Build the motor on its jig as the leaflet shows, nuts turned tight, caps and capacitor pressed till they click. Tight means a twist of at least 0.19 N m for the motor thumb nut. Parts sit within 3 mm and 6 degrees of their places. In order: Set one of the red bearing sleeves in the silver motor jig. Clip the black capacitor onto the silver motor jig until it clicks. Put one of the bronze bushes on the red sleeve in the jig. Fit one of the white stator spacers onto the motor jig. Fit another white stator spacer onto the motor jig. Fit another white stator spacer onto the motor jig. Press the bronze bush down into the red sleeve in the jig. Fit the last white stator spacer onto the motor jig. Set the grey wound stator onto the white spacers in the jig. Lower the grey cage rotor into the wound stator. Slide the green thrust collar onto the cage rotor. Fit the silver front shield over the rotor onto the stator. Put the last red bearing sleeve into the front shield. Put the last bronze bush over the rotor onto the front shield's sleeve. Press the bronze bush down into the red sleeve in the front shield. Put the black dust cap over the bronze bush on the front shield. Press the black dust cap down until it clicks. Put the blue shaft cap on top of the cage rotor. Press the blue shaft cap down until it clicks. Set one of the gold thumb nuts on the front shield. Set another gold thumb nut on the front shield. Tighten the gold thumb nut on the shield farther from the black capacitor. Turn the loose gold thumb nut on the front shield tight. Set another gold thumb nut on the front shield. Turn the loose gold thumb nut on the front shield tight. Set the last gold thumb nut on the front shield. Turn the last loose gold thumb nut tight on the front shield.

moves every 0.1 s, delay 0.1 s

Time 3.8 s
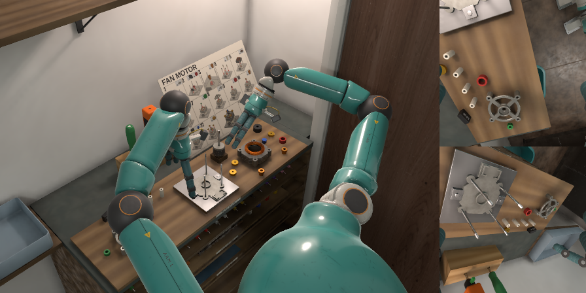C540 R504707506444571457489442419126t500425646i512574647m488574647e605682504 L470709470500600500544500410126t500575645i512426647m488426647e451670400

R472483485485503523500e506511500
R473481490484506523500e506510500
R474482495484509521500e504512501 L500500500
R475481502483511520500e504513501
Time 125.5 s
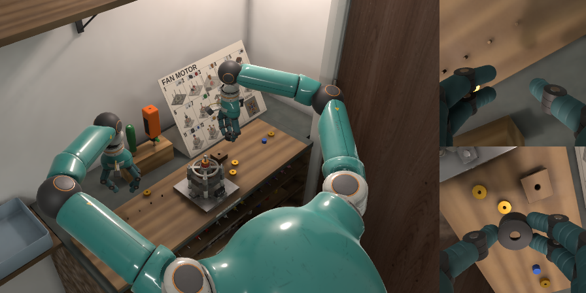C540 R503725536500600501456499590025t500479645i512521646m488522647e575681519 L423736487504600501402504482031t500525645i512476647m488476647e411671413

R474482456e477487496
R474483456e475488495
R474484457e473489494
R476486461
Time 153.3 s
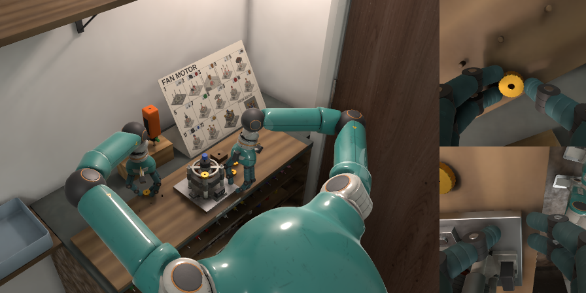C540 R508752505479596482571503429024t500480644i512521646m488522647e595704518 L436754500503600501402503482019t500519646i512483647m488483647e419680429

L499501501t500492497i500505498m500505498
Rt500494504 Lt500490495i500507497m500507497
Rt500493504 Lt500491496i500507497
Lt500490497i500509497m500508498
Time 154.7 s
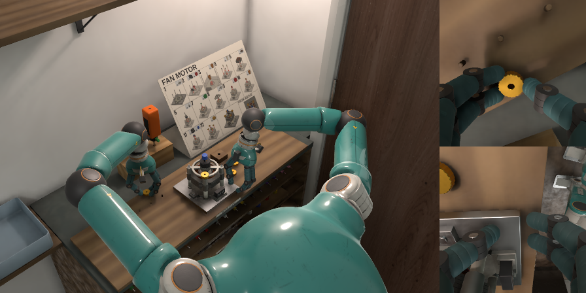C540 R509751505479596482571503429025t500479645i512521646m488522647e595703518 L436752500503600501401503484016t500517645i512484647m488484646e420679429

L523468505500523500500
L531466506500531500500
Rt500489503 L534468507499535500500
L535469508499537500500
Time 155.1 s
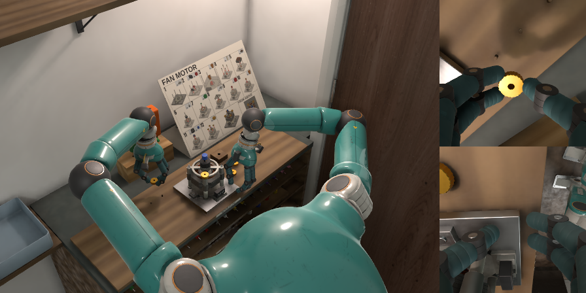C540 R509751505479596482571503429026t500478645i512521646m488522647e595703518 L446738502502600500402502520016t500517645i512484647m488484646e425673432

L537470508500538500500
L537473507500538500500
Rt500489503 L536475507499537499500
L531481506499532499500
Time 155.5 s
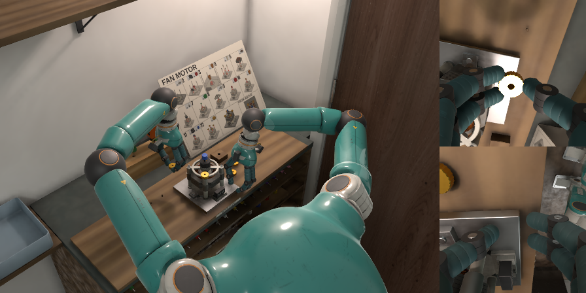C540 R509751505479596482571503429026t500478645i512521646m488522647e595703518 L460727504501600499423502564016t500517645i512484647m488484646e432670436

L522488505500523500500
L512495504500514500500
L505499503
hold
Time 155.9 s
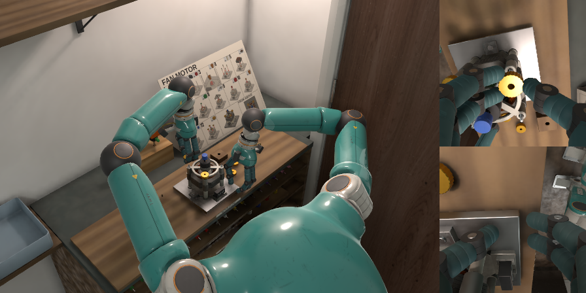C540 R509751505479596482571503429026t500478645i512521646m488522647e595703518 L471721506501600497451503587016t500517645i512484647m488484646e439669440

L499501501
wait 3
Rt500490504 L498501501
hold
L499501502500501500500
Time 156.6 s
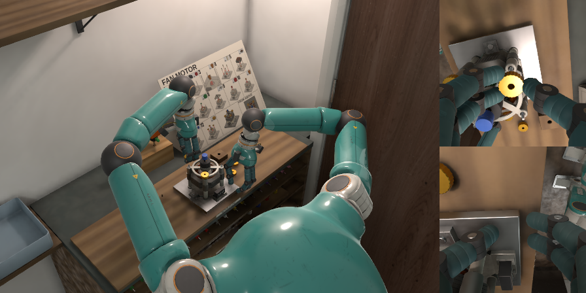C540 R509751505479596482571503429026t500478645i512521646m488522647e595703518 L471721506501600497451503587016t500517645i512484647m488484646e439669440

hold
hold
L500509500501500500500
L501516499502500500500e493503497
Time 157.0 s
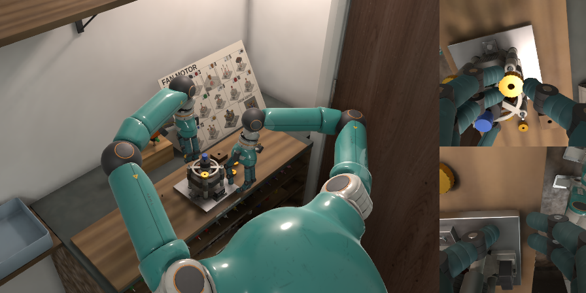C540 R509751505479596482571503429026t500478645i512521646m488522647e595703518 L471722506501600498452502588016t500517645i512484647m488484646e439669440

Rt500490503 L500516499e494502497
L500511501
L500508501
L500507501500503499500t500490496i500507498
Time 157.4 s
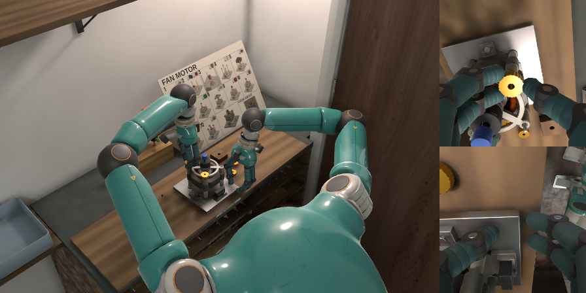C540 R509751505479596482571503429026t500479645i512521646m488522647e595703518 L471727506501600499452501588016t500517646i512484647m488484646e437671440

L499504501500517499500
L499502501500534500500
L500502501500542500500
L500502501500541500500
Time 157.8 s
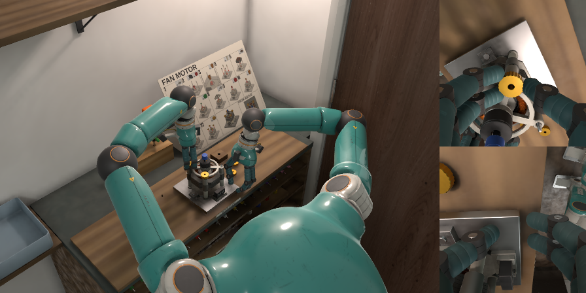C540 R509751505479596482571503429026t500478645i512521646m488522647e595703518 L471728506501600499491501600016t500517645i512484647m488484646e436673440

L499502501500525500500
L499502501500509500500
hold
hold
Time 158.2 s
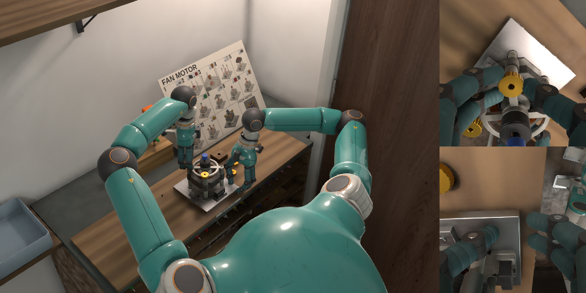C540 R509751505479596482571503429026t500478645i512521646m488522647e595703518 L471728506501600499514501599017t500518645i512484647m488484646e436674440

Rt500490502 Lt500495498i500504499m500503499
Lt500501500i500501500m500501500
Lt500501500i500498500m500498500
Rt500491503 Lt500502500i500497500m500497500
Lt500503500i500496500m500496500
Lt500504500i500496500m500496500
Rt500491504 Lt500503500i500496500
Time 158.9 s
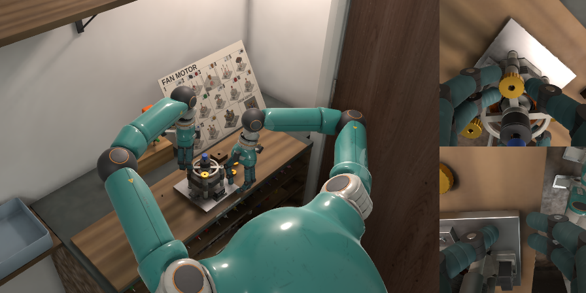C540 R509751505479596482571503429026t500478644i512521646m488522647e595704518 L471728505501600499514501599024t500522646i512480647m488481646e436674440

Lm500498500
Rt500491504 Li500499500
Lm500499500
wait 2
L490500497
L485499493500501501500
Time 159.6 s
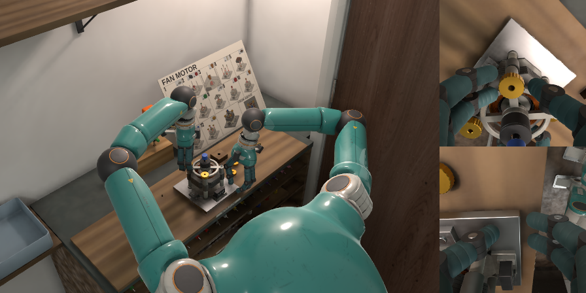C540 R509751505479596482571503429026t500479645i512521646m488522647e595704518 L471728505501600499513501599028t500523646i512478647m488478647e436674440

L503499490
L526500492
L529501507
L513501521t500493498
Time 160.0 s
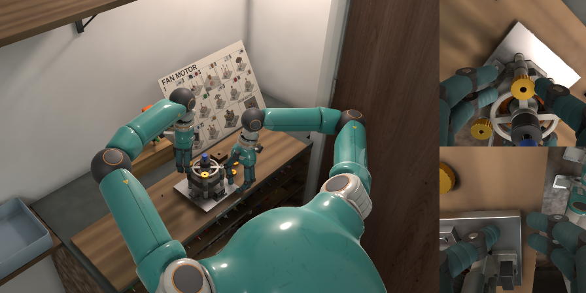C540 R508751505479596482571503429025t500479645i512521646m488522647e595703518 L472728502500600500514500599034t500529647i512478647m488478647e434672439

L485501523t500497499
L466502512t500499500
L468502493i500509498
L483502479
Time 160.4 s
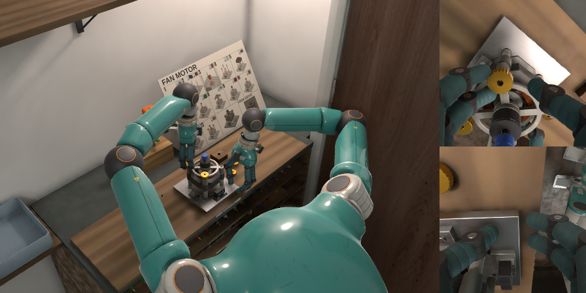C540 R509751505478596482571503429026t500478645i512521646m488522647e595704518 L471727508500600499515501599032t500523645i512474648m488473647e439674442

L513501480i500502499m500504499e489492489
Rt500491503 L532500491i500499500e508493502
L533501509i500499500e523498514
L515501522t500491498
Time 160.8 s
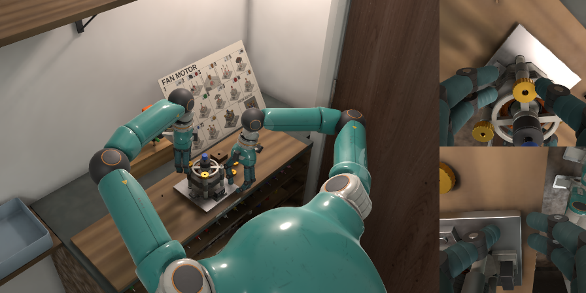C540 R508751505479596482571503429025t500479645i512521646m488522647e595704518 L474728502500600500514500599033t500528647i512478646m488478646e437672440

L485501523t500497499
Rt500491503 L466502512i500501500
L467502494i500508499
L482501480t500501500i500506499
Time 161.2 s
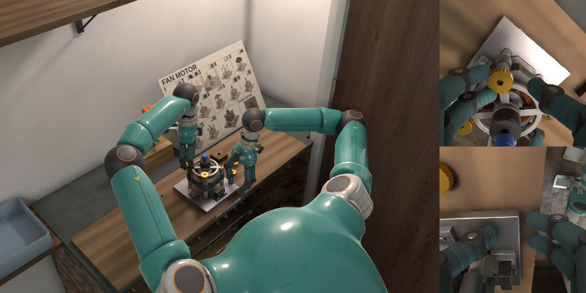C540 R509751505479596482571503429026t500478645i512521646m488522647e595704518 L469728508500600499514501599032t500522645i512475647m488473647e436674440

L513501479i500502500
L533500491m500501500
L533501509
L515502522t500491499
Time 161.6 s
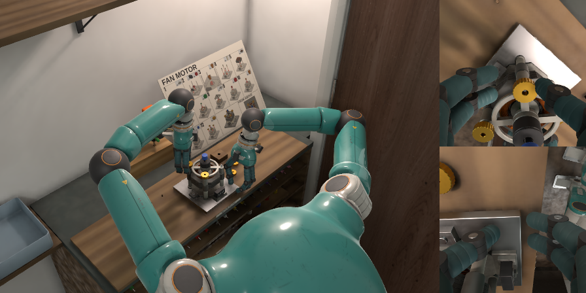C540 R508751505479596482571503429025t500479645i512521646m488522647e595704518 L472728502500600500513500599035t500530647i512478647m488478646e434672438

L484501523t500497500
L465502512
L468502494
Rt500492503 L483502480i500505499
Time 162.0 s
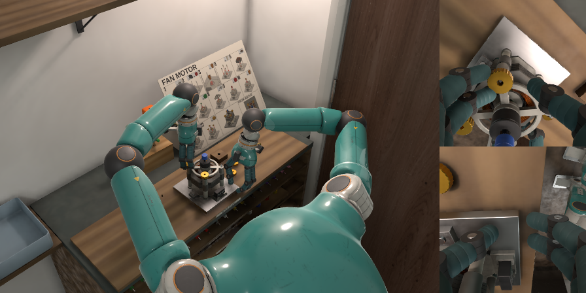C540 R509751505479596482571503429026t500478645i512521646m488522647e595704518 L468728508500600499514501599032t500523646i512476647m488472648e436674440

L513501479i500501500
L533500490
L533501509
Rt500490504 L515501522t500491498
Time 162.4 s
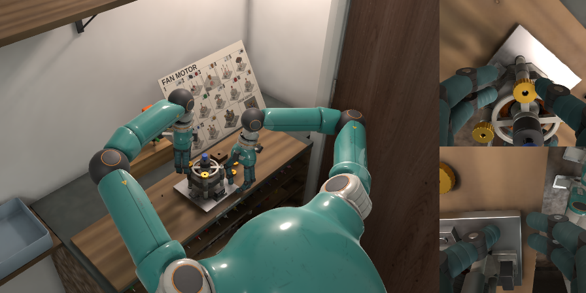C540 R508751505479596482571503429025t500479645i512521646m488522647e595704518 L474728502500600500514500599033t500528647i512478647m488478647e437673440

L485501523t500497499
L466502512
L467502494t500501500i500509498
L483501480
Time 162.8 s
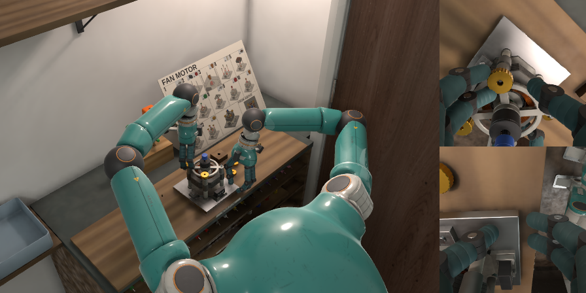C540 R509751505478596482571503429026t500478646i512521646m488522647e595704518 L469728508500600499514501599032t500522645i512475647m488472648e436674440

L513501479i500502499e489491489
Rt500491503 L532501490
L532501509i500499500
Rt500490503 L515501523t500491498
